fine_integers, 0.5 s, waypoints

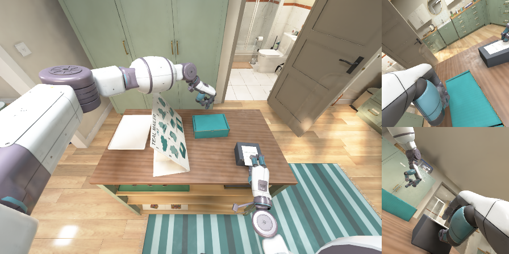R 438 -302 933, 84 -20 -50, 49 -12 86, 29, tips 21 34 153, 30 83 154, 6 83 154. L 769 -93 1021, 1 0 -100, -24 97 -1, 0, tips 30 -54 100, 26 -59 153, 8 -54 93. Base. Head 0 47. Camera 108 0 1547, 68 0 -73, 0 -100 0
43825,-30202,93277,17326,13588,7880,2877,2144,3360,15293,2981,8285,15424,604,8270,15423,76931,-9328,102069,-3755,31100,-80,0,2993,-5366,10010,2602,-5916,15340,835,-5416,9323,0,0,0,8,8209

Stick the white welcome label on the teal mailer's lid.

44306,-30186,92959,17348,13622,7851,1739,2122,3966,15292,2978,7632,15427,607,7588,15425,76840,-9305,101835,-3754,31129,-75,0,2989,-5489,9994,2585,-5944,15346,853,-5395,9339,2,-3,0,4,8209
